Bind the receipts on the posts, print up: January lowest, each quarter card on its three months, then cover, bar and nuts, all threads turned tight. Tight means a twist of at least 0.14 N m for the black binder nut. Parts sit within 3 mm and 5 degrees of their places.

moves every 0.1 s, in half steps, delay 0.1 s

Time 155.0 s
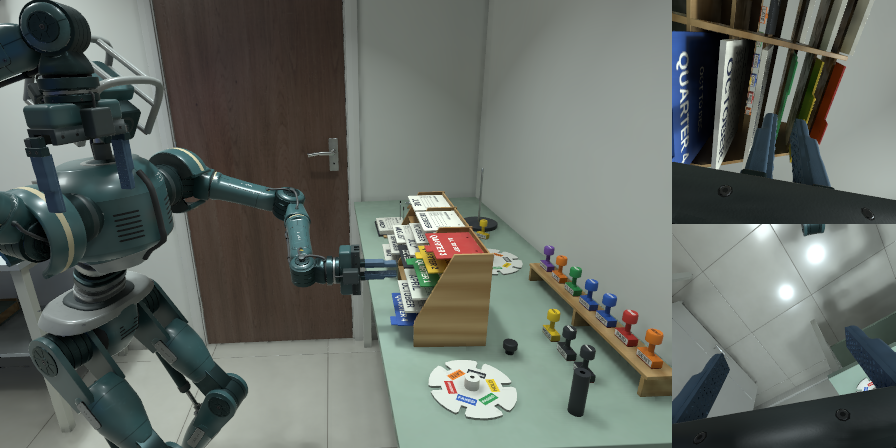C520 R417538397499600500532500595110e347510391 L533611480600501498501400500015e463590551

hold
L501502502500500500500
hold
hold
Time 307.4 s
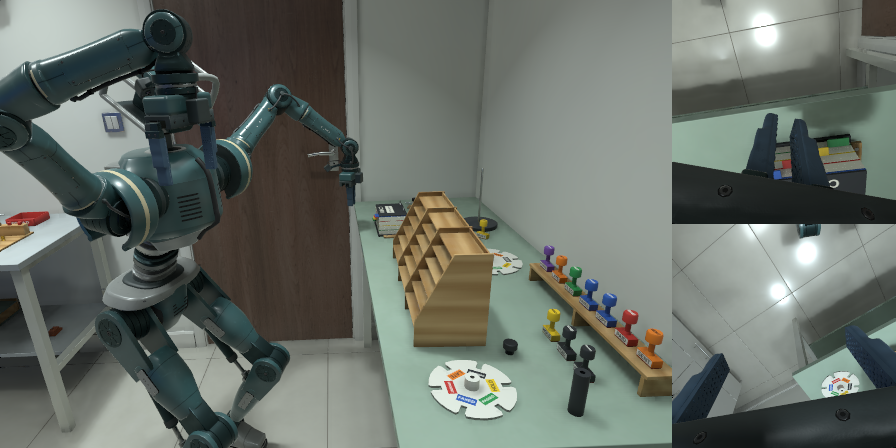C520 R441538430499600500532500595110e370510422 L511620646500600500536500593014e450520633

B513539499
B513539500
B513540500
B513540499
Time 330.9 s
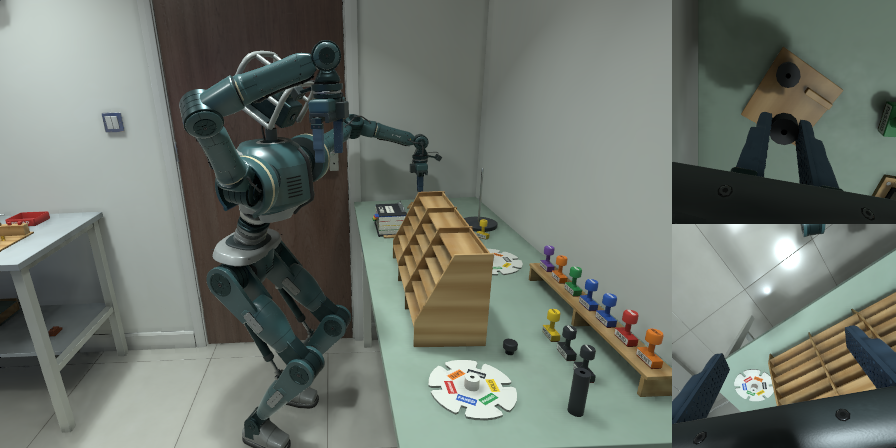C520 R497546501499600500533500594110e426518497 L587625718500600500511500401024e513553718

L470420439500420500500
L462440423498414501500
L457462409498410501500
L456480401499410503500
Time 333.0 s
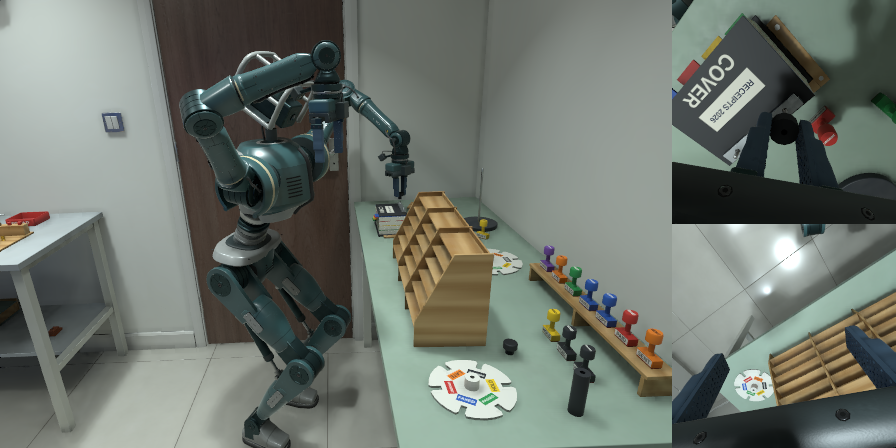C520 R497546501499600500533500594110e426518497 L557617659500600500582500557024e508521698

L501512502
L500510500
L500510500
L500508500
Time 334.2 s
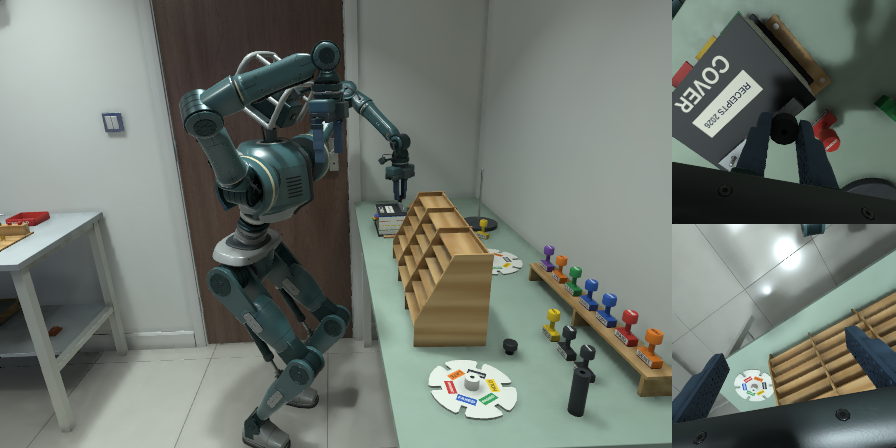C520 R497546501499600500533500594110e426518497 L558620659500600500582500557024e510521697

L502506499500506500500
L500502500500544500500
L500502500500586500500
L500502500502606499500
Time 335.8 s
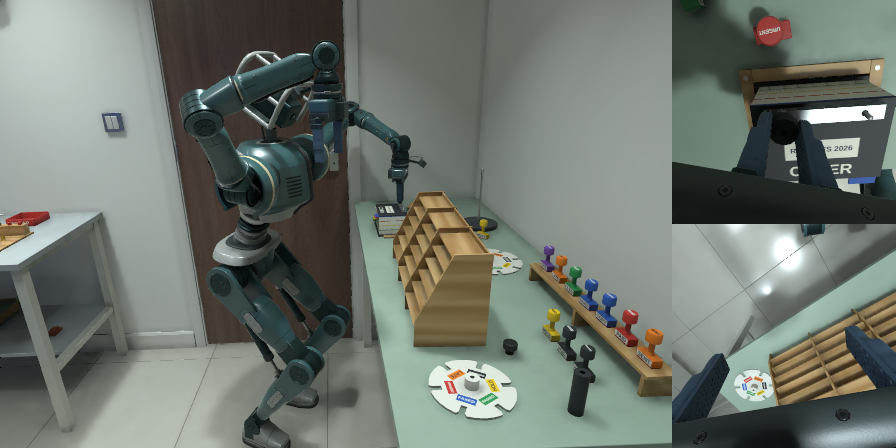C520 R496546501499600500533500594110e426518497 L557622659499600500463500407023e512542714

L502502499502610499500e505524509
L502502499501610497500
L502502499499610498500
L502502499502610499500
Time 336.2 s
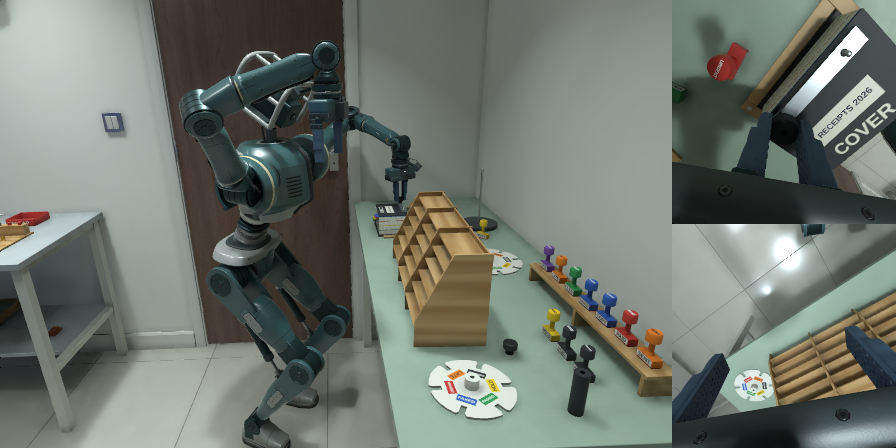C520 R497546501499600500533500594110e426518497 L558622659499600500407499464023e513547716

L502502499501610497500
L502502499499610498500
L502502499500610500500
L502502499501610497500
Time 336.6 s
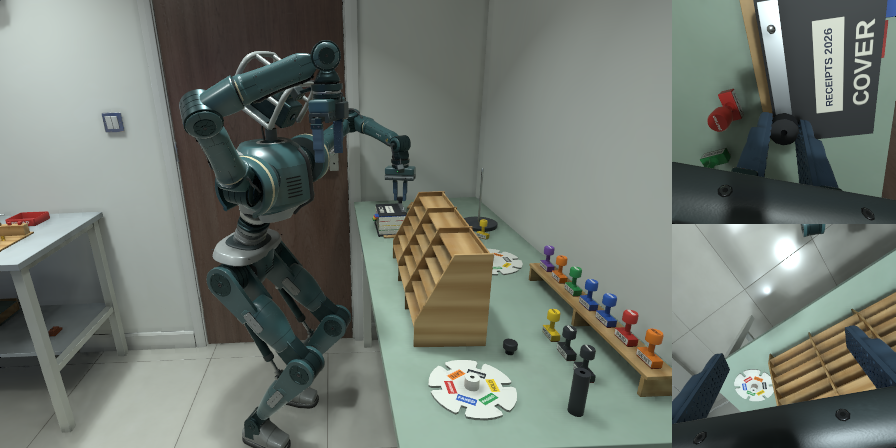C520 R496546501499600500533500594110e426518497 L558622659499600500410499543023e513549717

L502502499501610497500e501518506
L502502499500610500500
L502502499500610500500
L502502499501610497500
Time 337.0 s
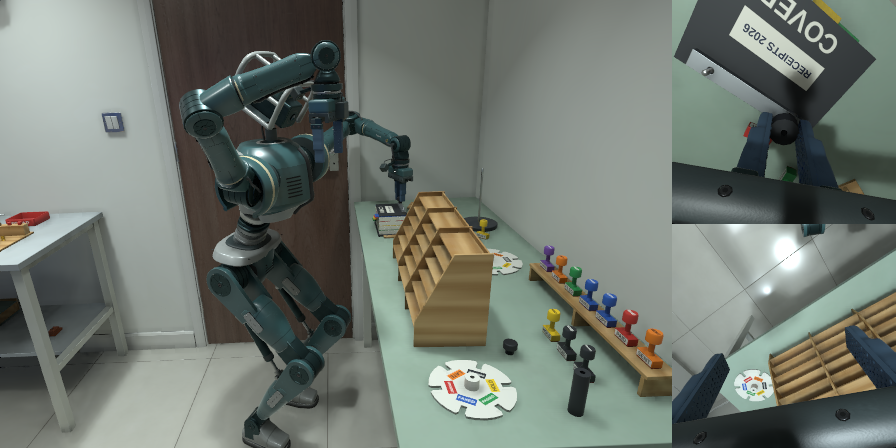C520 R496546501499600500533500594110e426518497 L558622659499600500469500595023e513552718

L502502499502604499500
L502502499500566500500
hold
hold
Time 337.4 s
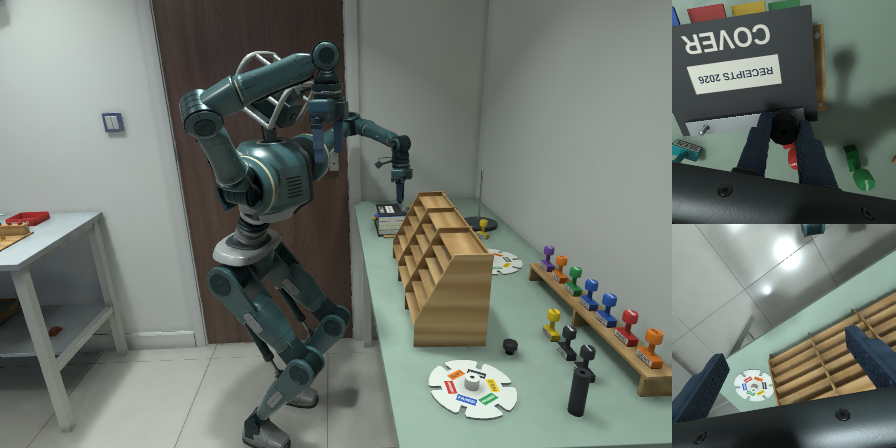C520 R496546501499600500533500594110e426518497 L558622659499600500537501593023e513553718

hold
L502502499500500500510
hold
hold
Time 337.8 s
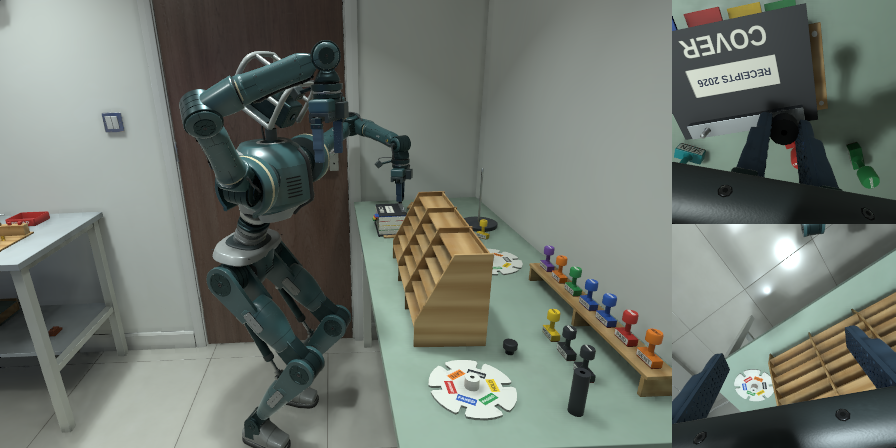C520 R496546501499600500533500594110e426518497 L558622659499600500538501592028e513553718

hold
L498500501499476498500
L500500500499434498500
L500500500500402500500e500498500
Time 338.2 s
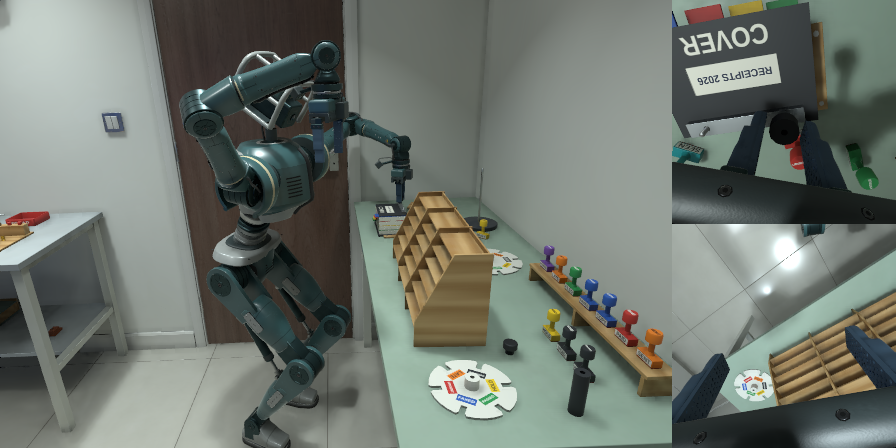C520 R497546501499600500533500594110e426518497 L558622659499600500532501595033e513553718

L500500500501392502500
L500500500498392501500
L500498500497392499500
L498500501498392501500
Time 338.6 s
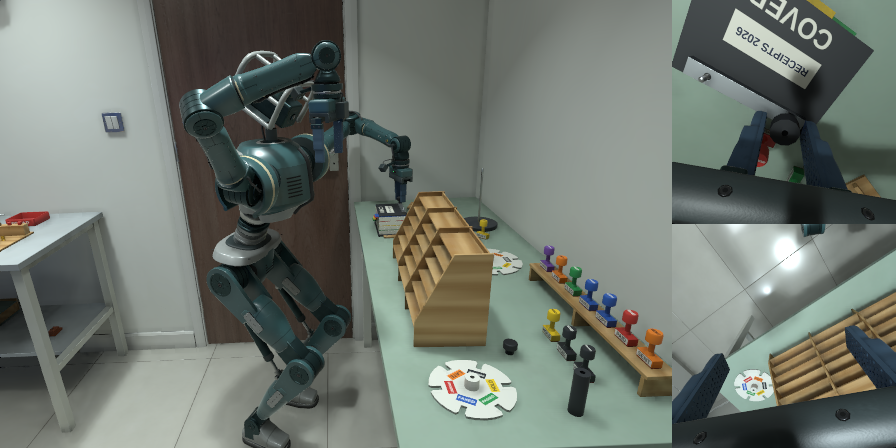C520 R497546501499600500533500594110e426518497 L558622659500600500449500586033e513551717

L500500500498390501500
L502500499500390500500e501494497
L500500500500392500500
L500502500498392501500
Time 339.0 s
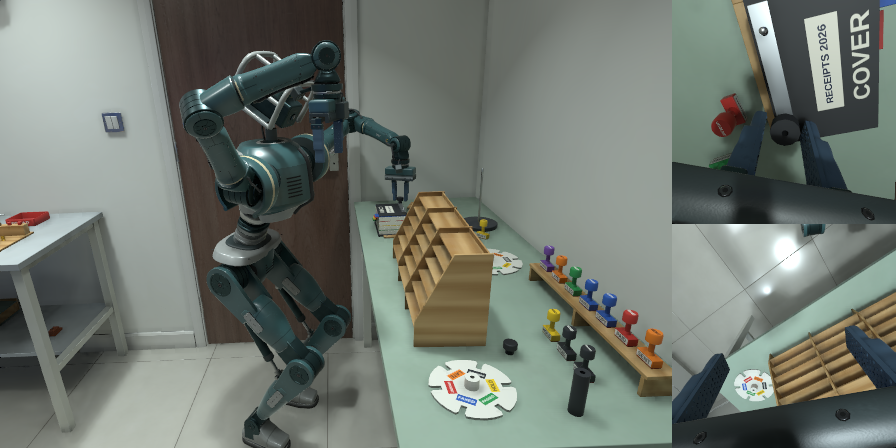C520 R497546501499600500533500594110e426518497 L558622659500600500403500523033e513549717

L500500500498392501500
L500500500500392500500
L500500500500392500500
L499500498498390501500
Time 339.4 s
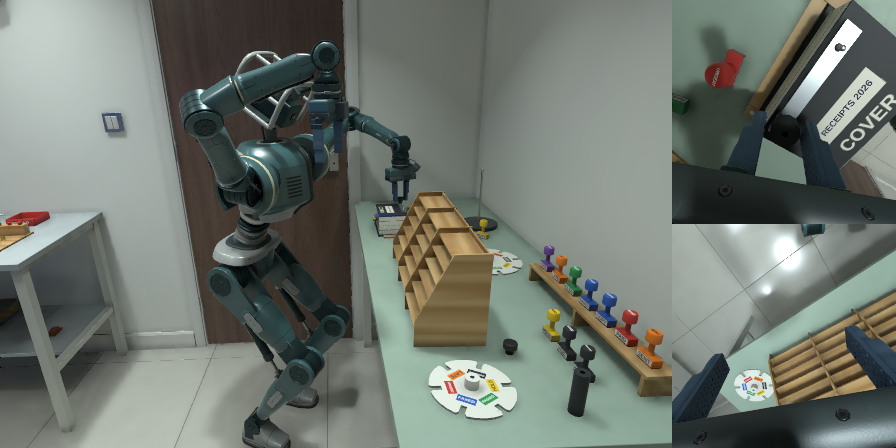C520 R497546501499600500533500594110e426518497 L558622659500600500416500446033e513545715

L500500500498390501500
L500500500500392500500
L500500500500392500500e498484492
L500498500500392500500
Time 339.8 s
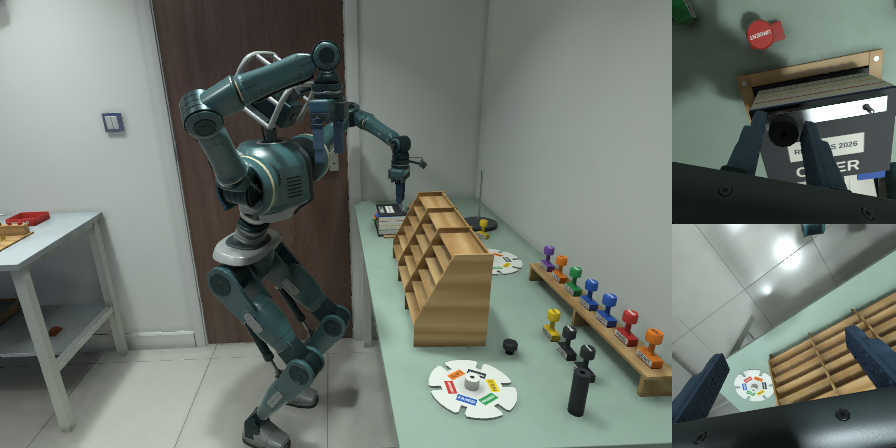C520 R497546501499600500533500594110e426518497 L558622659499600500471500404033e512542713

L500500500498392501500
L500500500498392501500
L500500500500392500500
L500500500500392500500
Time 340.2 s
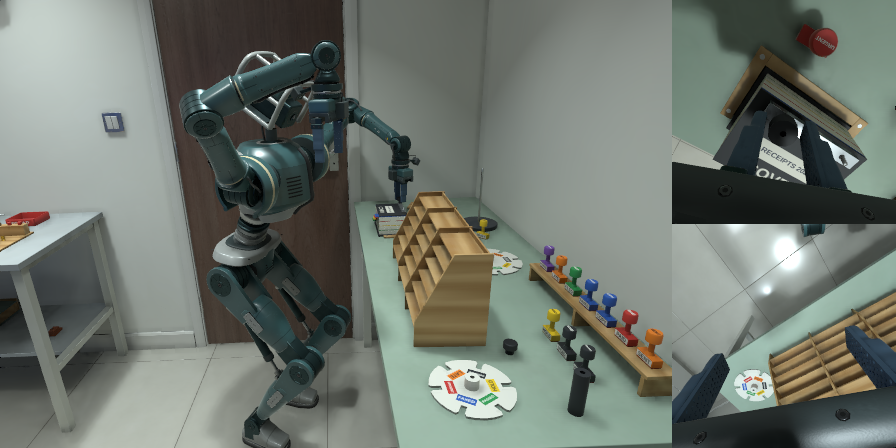C520 R497546501499600500533500594110e426518497 L558622659499600500549500413033e512537711

L499500498500392500500
L500500500498392501500
L500500500498392501500e497472477
L500500500500416500500
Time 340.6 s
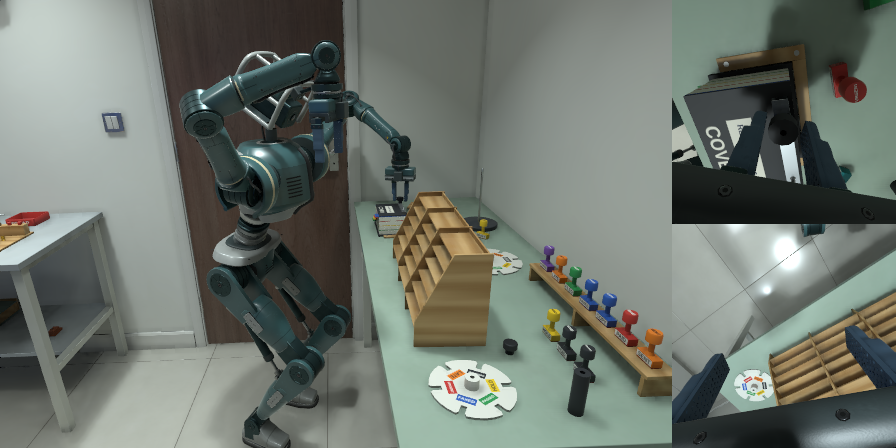C520 R497546501499600500533500594110e426518497 L558622659499600500597500475033e511530706

L500500500500458500500
hold
hold
L500500500500500500485
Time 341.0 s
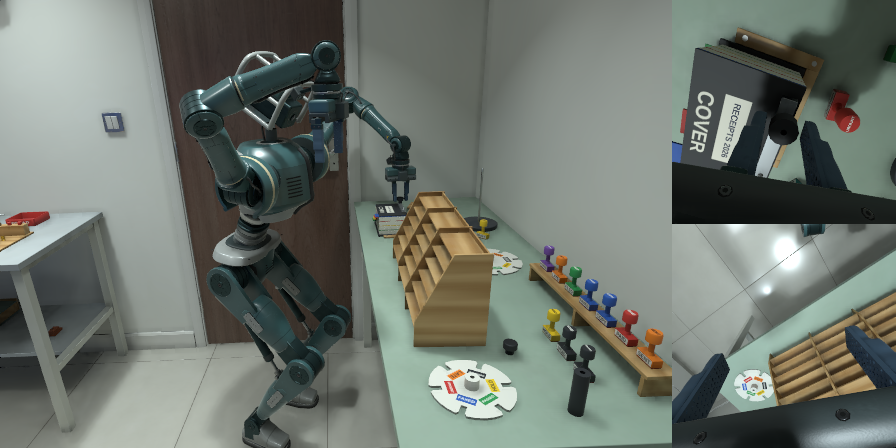C520 R497546501499600500533500594110e426518497 L558622659500600500599500514033e511527703

hold
hold
hold
L500500500500524500500
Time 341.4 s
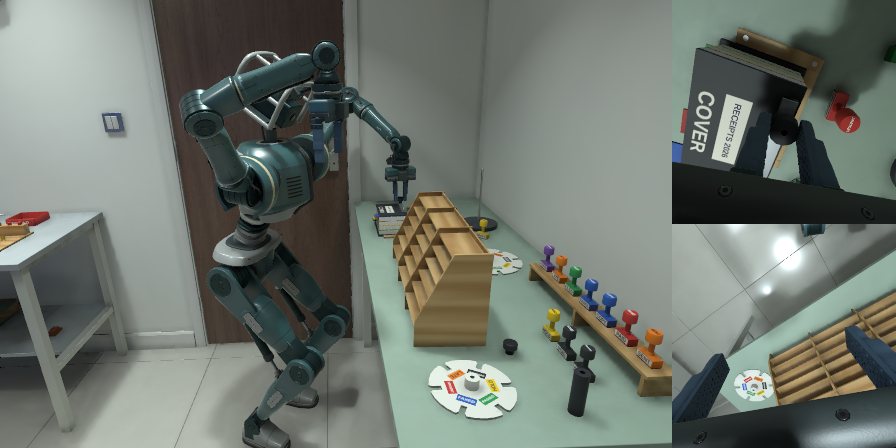C520 R497546501499600500533500594110e426518497 L558622659500600500599500514025e511527703

L500500500502566499492
L500500500502596499500
L500500500500604500500
L500500500500606500500
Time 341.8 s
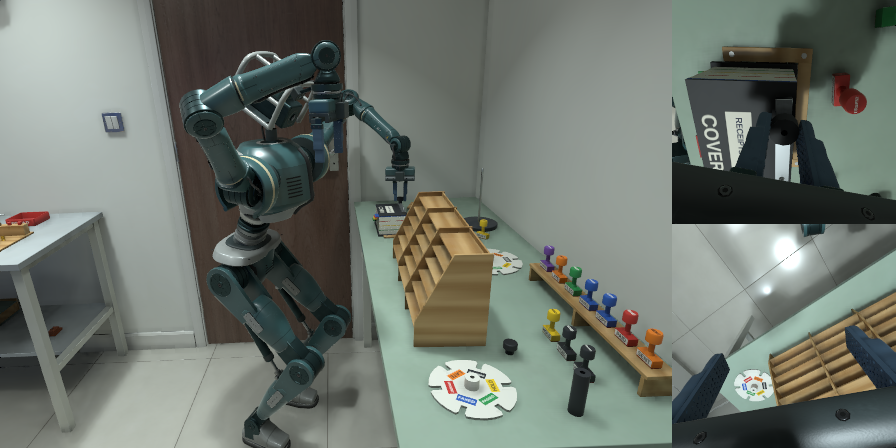C520 R497546501499600500533500594110e426518497 L558622659500600500596500473025e511531706

L502500499502606499500
L502500499502606499500
L502500499500606500500e502532521
L502500499500606500500
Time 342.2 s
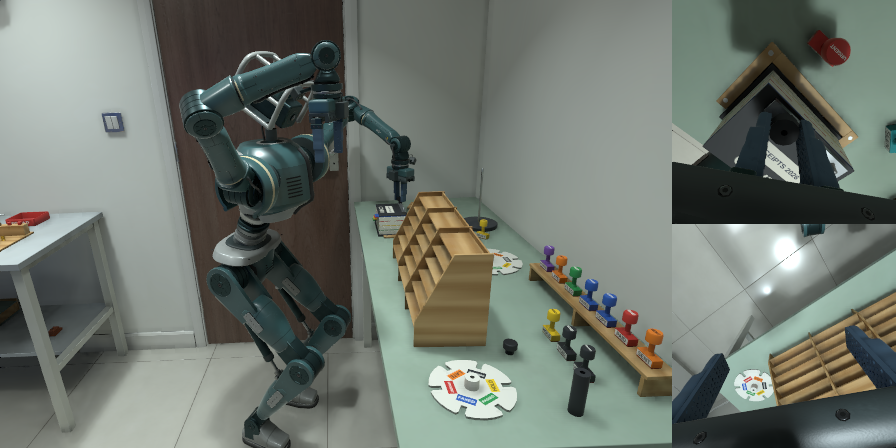C520 R497546501499600500533500594110e426518497 L557622659499600500549501413025e512537710

L502500499499606498500
L502498499499606498500
L502498499502606499500
L502498499502606499500
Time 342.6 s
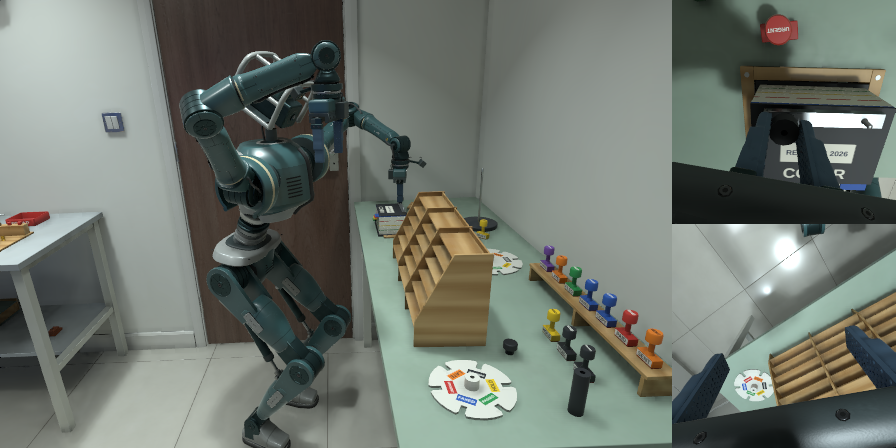C520 R497546501499600500533500594110e426518497 L557622659499600500473500404025e512543714

L502498499499606498500
L502498499499606498500
L501498497501606497500
L501498497502606499500e502518508
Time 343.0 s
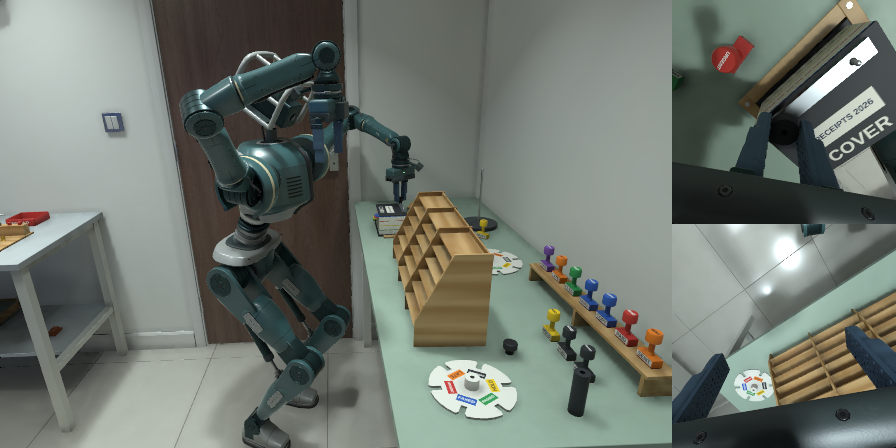C520 R497546501499600500533500594110e426518497 L558622659499600500413499451025e512546715

L501498497500606500500
L501498497500606500500
L499498498499606498500
L499498498499606498500
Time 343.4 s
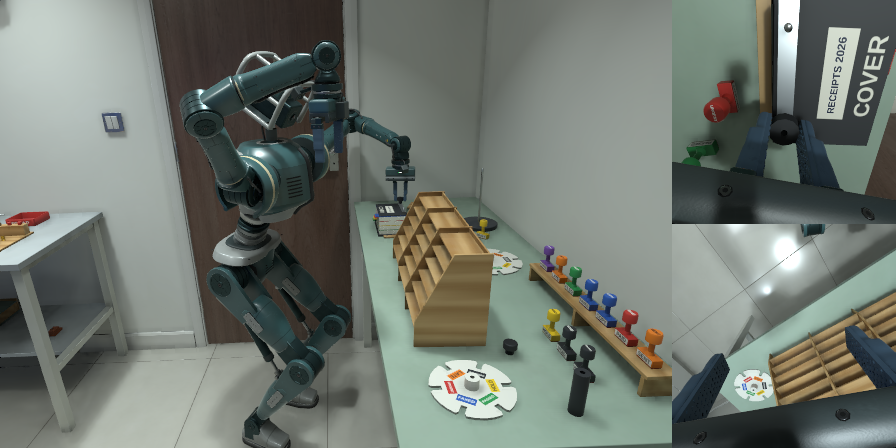C520 R497546502499600500533500594110e426518497 L558622659499600500404499527025e513549717

L499498498500606500500
L499498498500608500500
L499498498502608499500
L499498498502606499500e502512504
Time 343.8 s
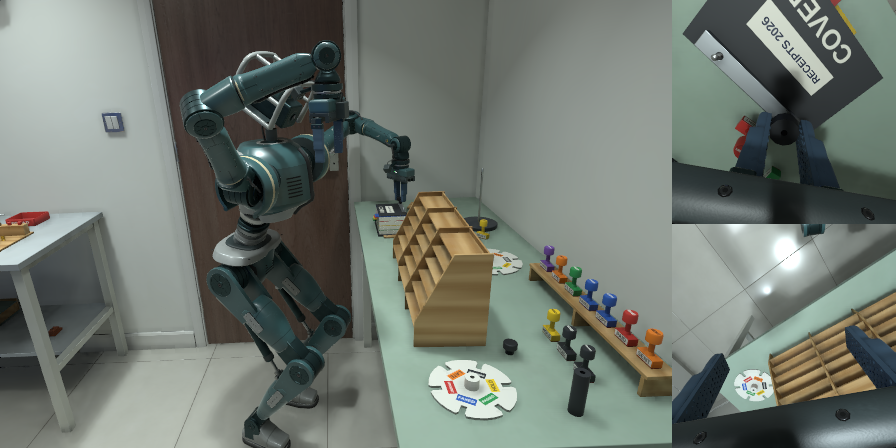C520 R497546501499600500533500594110e426518497 L558622659499600500461500592025e513551717

L499498498500606500500
L499498498500606500500
L500498500502606499500
L500498500502582499500
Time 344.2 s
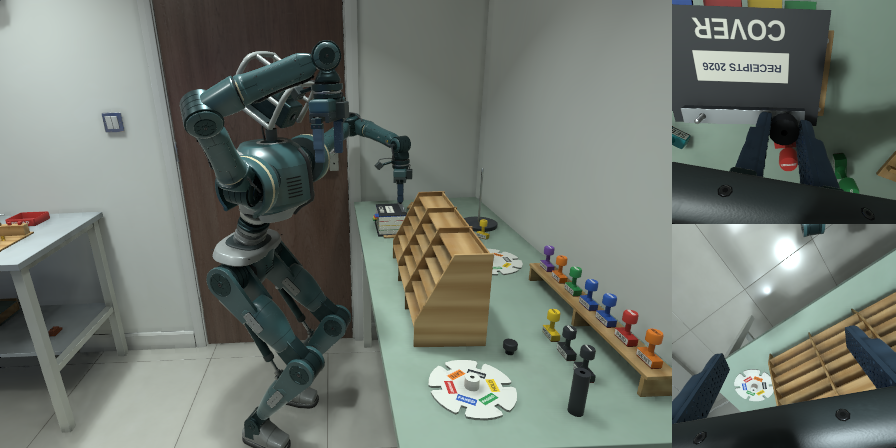C520 R497546501499600500533500594110e426518497 L558622659499600500528500596025e513553718

L500498500502540499500
L500498500500512500500
hold
hold
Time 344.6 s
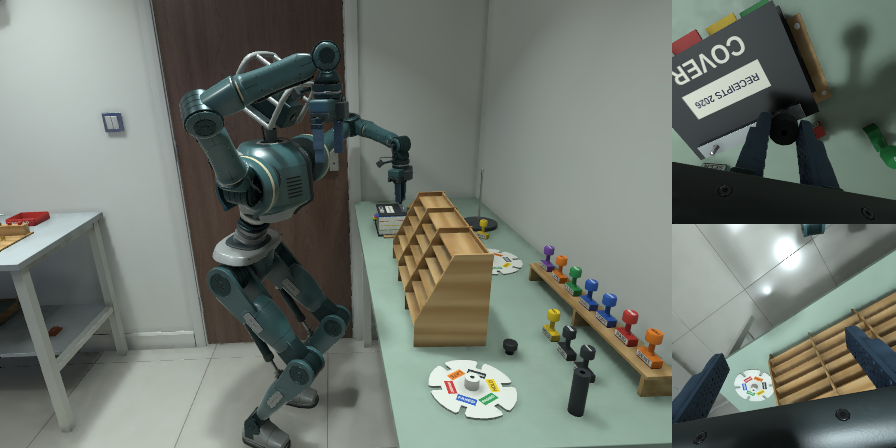C520 R497546501499600500533500594110e426518497 L558622659499600500562501579025e513553718

hold
hold
hold
L498498501
hold
hold
L498496501500500500510
L498496501500500500508
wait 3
